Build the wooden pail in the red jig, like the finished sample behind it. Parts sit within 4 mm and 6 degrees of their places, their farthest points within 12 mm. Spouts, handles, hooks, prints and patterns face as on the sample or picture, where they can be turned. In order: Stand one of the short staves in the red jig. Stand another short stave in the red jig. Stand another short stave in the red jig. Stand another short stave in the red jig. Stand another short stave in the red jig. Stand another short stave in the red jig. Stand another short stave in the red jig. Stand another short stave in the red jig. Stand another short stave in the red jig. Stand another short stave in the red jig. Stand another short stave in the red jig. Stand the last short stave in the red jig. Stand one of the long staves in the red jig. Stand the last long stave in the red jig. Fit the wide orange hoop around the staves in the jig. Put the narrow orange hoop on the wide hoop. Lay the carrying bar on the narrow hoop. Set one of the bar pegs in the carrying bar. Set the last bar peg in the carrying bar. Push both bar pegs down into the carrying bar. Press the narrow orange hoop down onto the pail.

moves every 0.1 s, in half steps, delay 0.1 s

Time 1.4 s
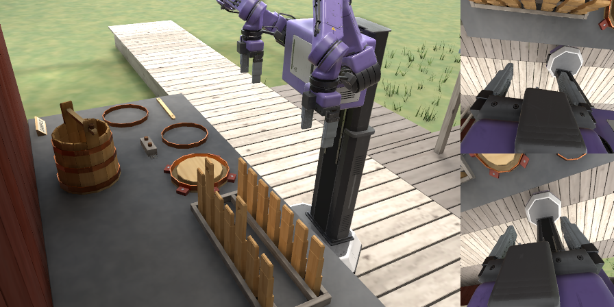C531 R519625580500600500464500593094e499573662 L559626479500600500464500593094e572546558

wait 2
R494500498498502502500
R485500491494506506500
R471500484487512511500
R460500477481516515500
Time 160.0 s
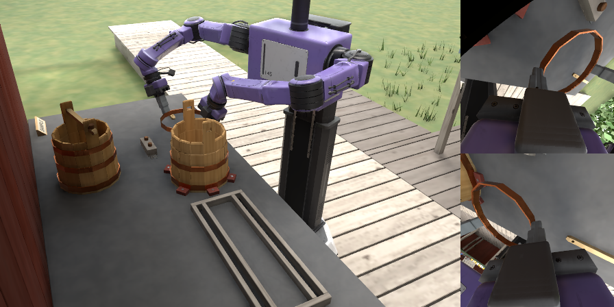C531 R439673615535590472430544556000e461616703 L477673584465589528430455556000e557608513

R521384466496506498500 L503380468e532452480
R521382466496506498500 L503380468504508502500e531458482
R523384466 L503382468502508500500e527458488
R523384466498506498500 L503384468502508500500e525460492
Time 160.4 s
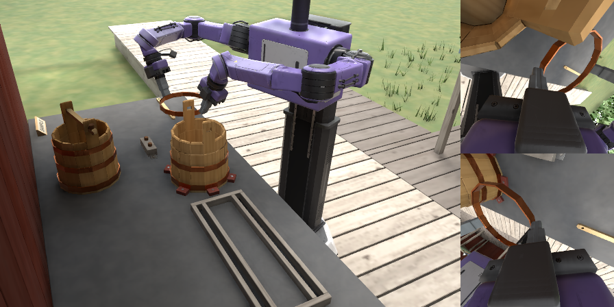C531 R441652610533590471433544559000e459614701 L478652577466589529433455559000e563599510

R523386462498506498500 L503384466502508500500e527460492
R526390456496508496500 L503388458504508502500e531466490
R533406438496510496500 L509404439504512502500e535480485
R542428421496514498500 L513428415504516502500e542498477
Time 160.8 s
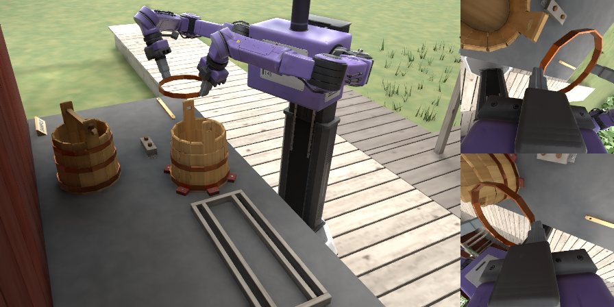C531 R445632602532590469437545563000e454609695 L480631567468589531437455563000e569592508

R552458406496518498500 L516458395504520502500e542516473
R554480396496520498500 L517482385504522500500e542526473
R557496392496522498500 L517496381504522500500e540532475
R557500392496522498500 L517502381502522500500e532530480
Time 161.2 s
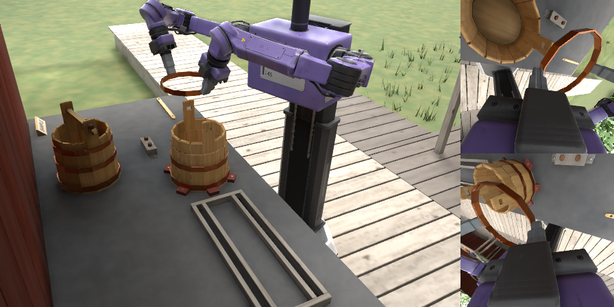C531 R452628586528590466444544570000e448603685 L483628548472589536444455570000e576596503

R559502392496522498500 L517504383502522502500e527526484
R559502392496522498500 L517504385502522502500e517522489
R554502398496520498500 L517502393502520502500e511518493
R549502408496518500500 L516502405502518500500e500512498
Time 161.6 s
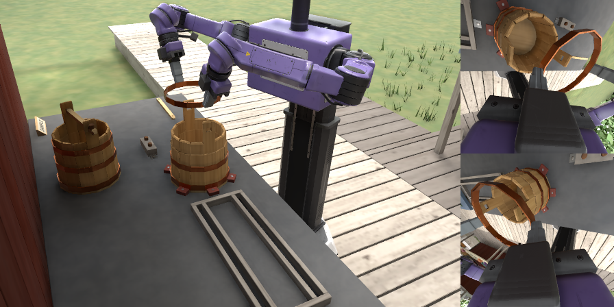C531 R461629568523590462454544577000e444596671 L486629526477589539454454576000e580600501

R538502429496512500500 L509502433502514500500
R526500452496508498500 L505500458502510500500
R514498473496504498500 L501498486
hold
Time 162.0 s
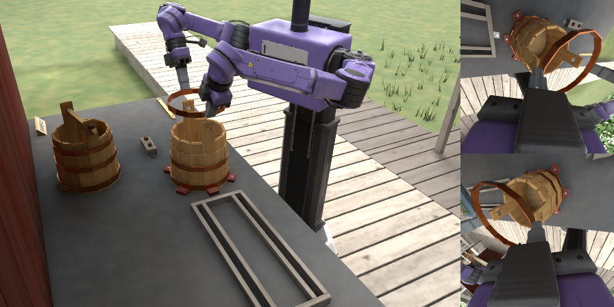C531 R466629558521590461459545580000e443593662 L488629514480589541459454579000e580600501

L497498508
hold
hold
R504506494 L497506510
R504516496498500500500 L499516512
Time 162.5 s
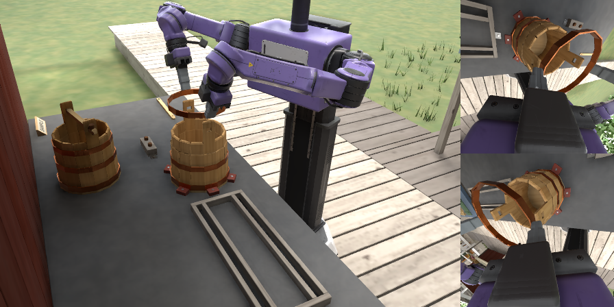C531 R466629558521589460459545580000e443593662 L488629514480589540459455579000e580600501

R504526496 L499528512504500502500
R504534496 L497534512
R504544494 L497544510
R504554496 L497554510e506534494
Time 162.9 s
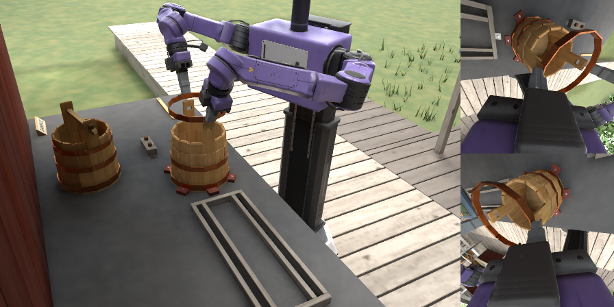C531 R466636558520590460459544580000e442595663 L488636514479589541459454579000e581603500

R504562496e494524500 L497562510e504540496
R504564496 L497564510e504540496
R504554494 L497554510
R504538494 L497538510
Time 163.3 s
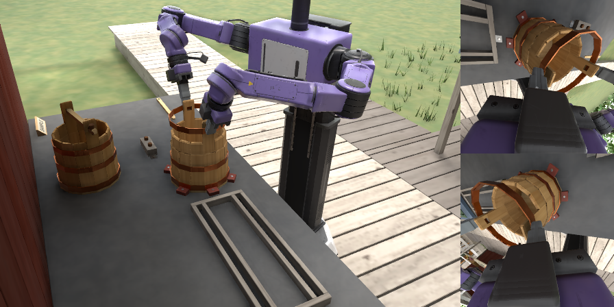C531 R466645558520589460459545580000e442599663 L488646515479589541459454579000e582610499

R504520494 L497520510
hold
hold
hold
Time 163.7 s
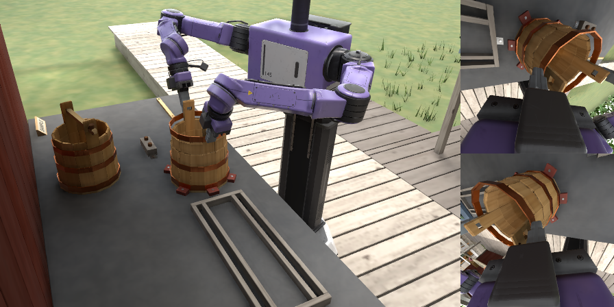C531 R466649558520590460459544580000e441600663 L488650514479589541459454579000e583611499

hold
R503508492498498498500 L495508512
R503518490 L495520514504500500500
R505528488500498498500 L493530515
R505532488 L493534517
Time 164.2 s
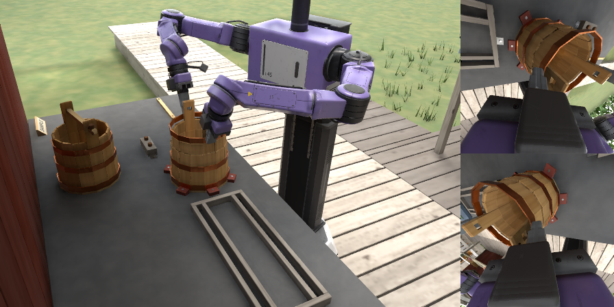C531 R466652558521590461459544580000e441600662 L488652514480589541459454579000e582612499

R507534487498500498500 L492534519
R509536487 L492534521e498522502
R509532487 L490532523e496528504
R509534485 L490538521e494528504
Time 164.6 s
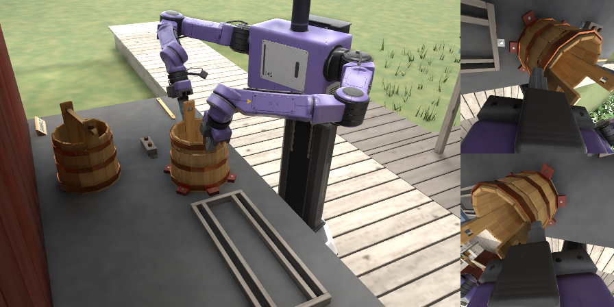C531 R466658558521590462459543580000e441601661 L488657515480589541458454579000e582614499

R508536481 L489546517
R508536481 L491544515
R505526484 L488528519
hold
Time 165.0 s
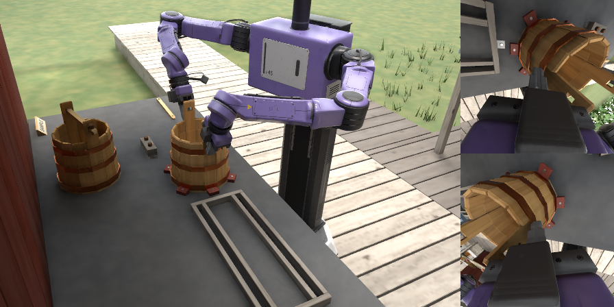C531 R466661558521590461459544580000e441602661 L488661515479589541458454579000e583617500

R507512483 L488514519
R507508483 L489508517
hold
R507506483
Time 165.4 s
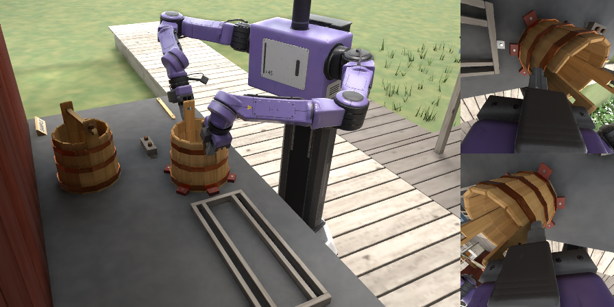C531 R466661558521590461459544580000e441602661 L488661515479589540458455579000e583616500

hold
hold
R510508481 L493508515
R512508477 L495508512
R512508473 L497508508
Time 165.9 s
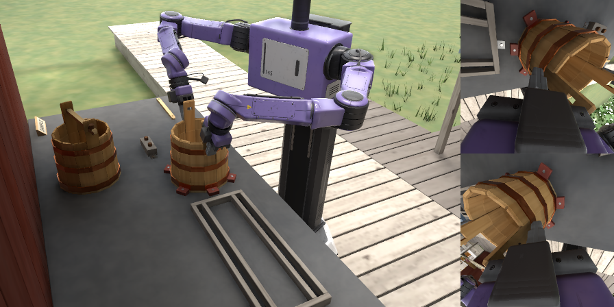C531 R466661558520590462458543580000e441602660 L488661515479589540458455579000e583616499

R514508471 L500508504
Re497512486
L498510506
hold
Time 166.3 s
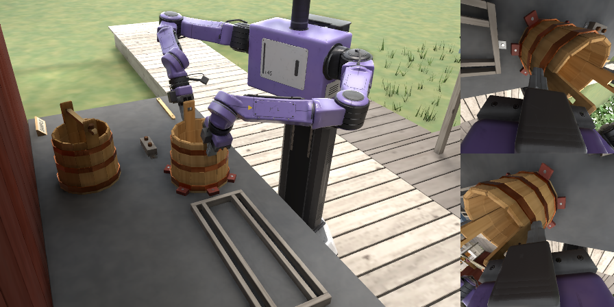C531 R467661557520590462459543580000e441602659 L488661514479589541459454579000e583617499

hold
R509508485 L495508514
R507508491 L490506519
R504506496 L488506525
R502506500 L486504529
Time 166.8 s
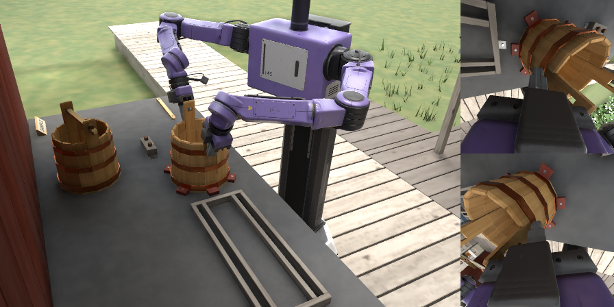C531 R466661557521590462458543580000e441603661 L488661514479589541458454579000e583616499

R504502496 L488502527
R504498494 L490498523
R507496491 L490496521
R507492489 L492494519
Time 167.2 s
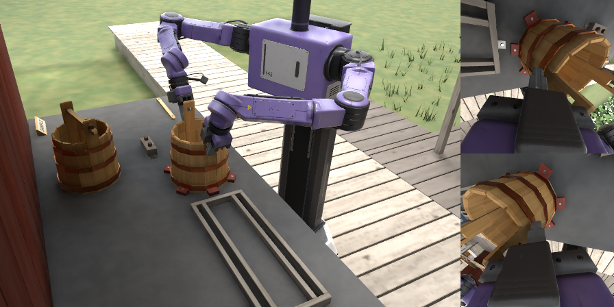C531 R466661558521590462458543580000e441603661 L488661515480589540458455579000e583616499

hold
hold
R509498491 L492502519
R509502489 L494506520
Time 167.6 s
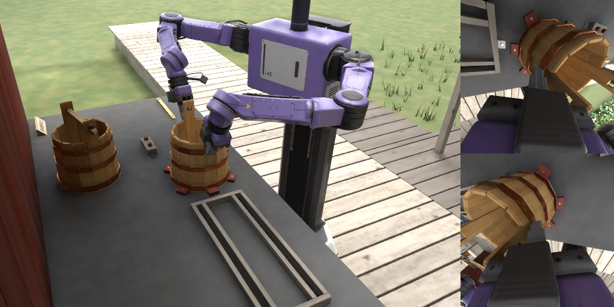C531 R466661558521590462459543580000e441602661 L488661515480589540458455579000e583615499

hold
hold
hold
R504500496 L495502516
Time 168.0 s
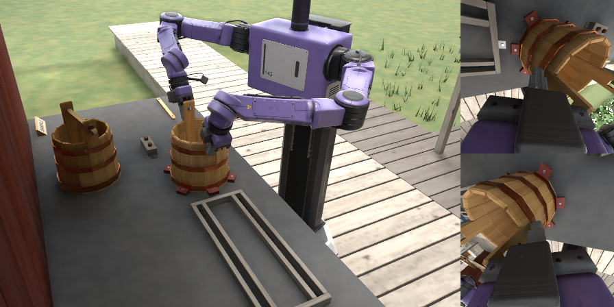C531 R466661558521590462458543580000e441602661 L488661514480589540458455579000e583616499

R500500504 L497500508
R493498515 L504498496
R488496525 L511498485
R486496529 L514498477e512506497
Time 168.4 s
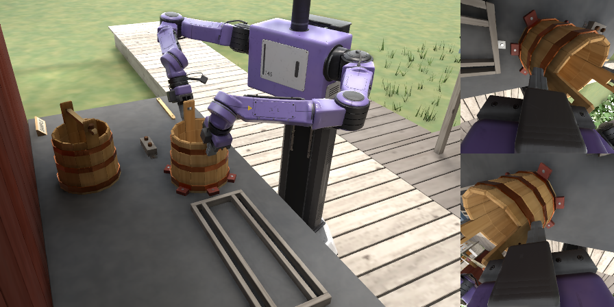C531 R465661560522589461459545579000e441603664 L489661514479588542459453578000e584616499

R488496525 L512496479e510508499
R490500521500496500500 L503494486e502504500
R490502525502492502510 L497490490
R484508545504486504507 L491488493
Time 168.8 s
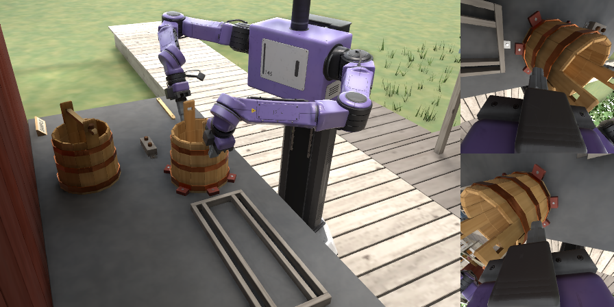C531 R463661564522589461457545579000e442604669 L490660510479588542459453578000e584616499

R475510566504478506509 L486482495
R467516592505470508500 L483476493
R461518609507464511503 L475468490
R456520619507460513500 L469462489502500502500
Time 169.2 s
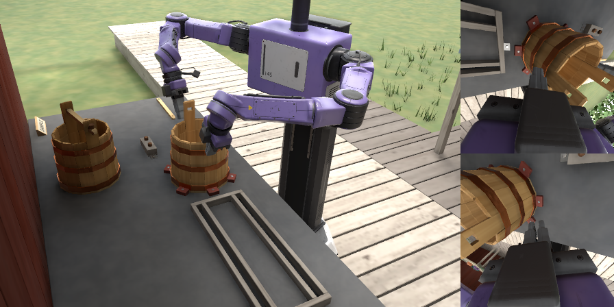C531 R457663582524592469440539570011e446607681 L486655508479588543459453578000e581614500

R456520623507458515504 L467462491
R454520623505458514500 L460456495
R454520623505458514504 L456454500
R454522623505458514500 L453456508
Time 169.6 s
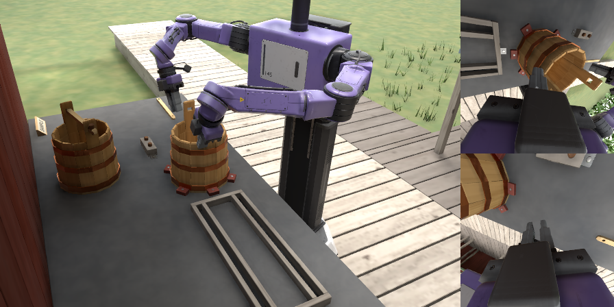C531 R450666601523594475423533555019e455612697 L480648508479588543459452578000e573609503

R454522623503458514504e563520569 L455462516502500502500e452486524
R454520623503458514500e567520564 L456470525e456492525
R454520623503458514503 L459476535
R452518621501458514500 L462482545
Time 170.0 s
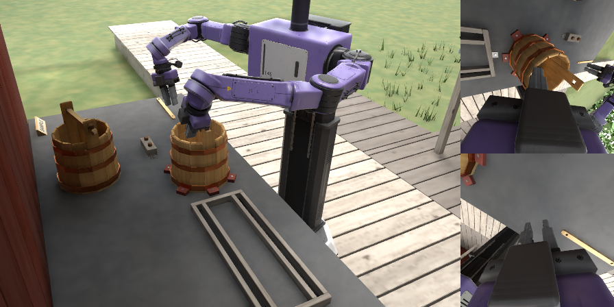C531 R442670623520596482409525533026e468617708 L472642512478587544460451577000e564607508

R452520623499458514504 L466486551502500502500
R452520623499458514500 L469492558
R452520623497460514504 L475494562
R452520621497460514500 L485496565e496502504
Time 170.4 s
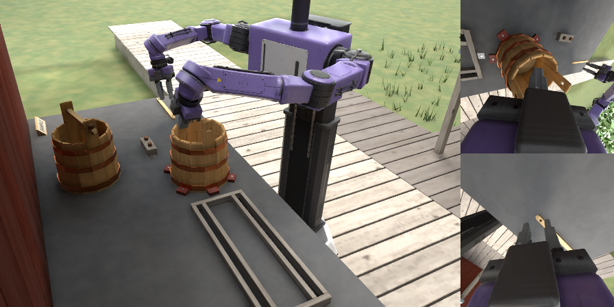C531 R433673645516597485402517508034e480622716 L466640522478586545460450577000e560605511

R452520621495460514504 L493498568502500502500e500506498
R454520619495458514500 L501498568e504506494
R454518619493458513504 L505496567e506502494
R452518619493458511500 L511494563
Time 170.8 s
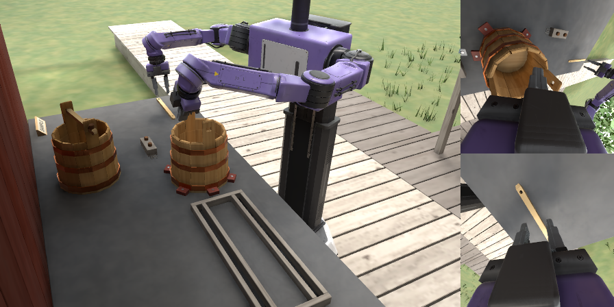C531 R425677666512598484402509481042e490628719 L465640534477586545461449577000e561606510

R455518617493460511500 L515494557502500500500
R460522605493464509500 L518496552
R467526586493470507503 L518496546
R477540558496480506500 L517498535502502500500
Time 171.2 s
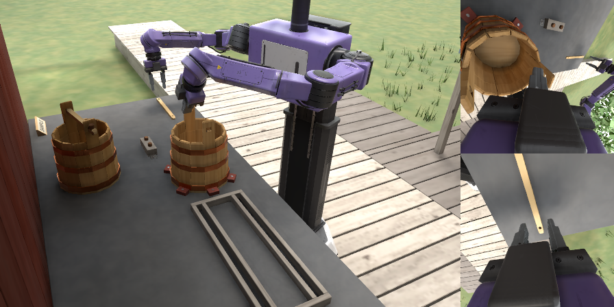C531 R418681685511598481409502459045e492633718 L468639544477586546461449576000e563605509

R485552535500488504500e501532486 L514498525e508506495
R493552515 L511498519
R496540504 L509498515
hold
